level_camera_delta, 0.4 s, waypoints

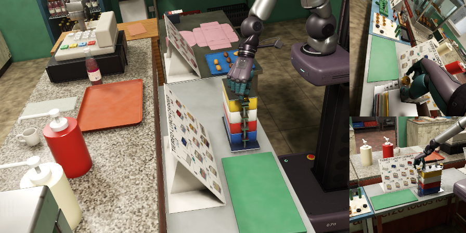R 168 623 987, 0 100 0, -51 0 -86, 24, tips 14 19 124, 15 72 126, 7 43 74, -10 41 65, -22 40 59. Base. Camera 872, -7 56 82, 99 13 0

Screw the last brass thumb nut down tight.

R500489500500500500498t501501500i500500500m500500500r500499500l500500500 B500500499
